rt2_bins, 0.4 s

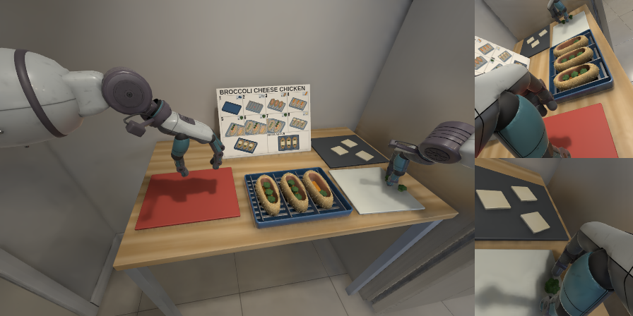R 641 -652 893, 0 0 -100, 77 -64 0, 22, tips 22 28 153, 22 88 155, 9 54 93. L 639 35 1029, -1 1 -100, -29 96 1, 67, tips 22 -14 153, 30 -101 155, 6 -102 155. Base. Camera 232 -12 1368, 78 -11 -61, -14 -99 0

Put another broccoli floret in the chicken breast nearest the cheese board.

0 128 128 127 128 128 128 223 128 134 128 129 124 128 128 128 128 128 128 128 128 128 128 110 128 128 128 128 128 128 128 128 128 128 128 128
